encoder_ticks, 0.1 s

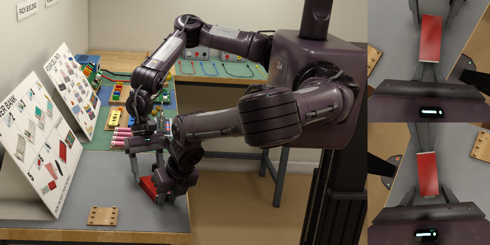R joints 99 25 -117 93 -48 24 -132, 463 -7 31, -18 38 -91, 91 41 0, 66. L joints 102 51 -124 123 -40 -8 -90, 415 97 19, 18 -38 -91, -91 -42 0, 24. Torso joints 748. Base. Camera 479 1108 639, -9 -93 -36, -100 6 7
3173,2332,719,3107,1502,2324,551,66,3205,2626,638,3450,1594,1958,1026,24,748,0,0,2048

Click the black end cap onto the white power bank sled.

3195,2351,737,3138,1485,2314,589,70,3205,2626,639,3450,1594,1957,1027,24,748,0,0,2048
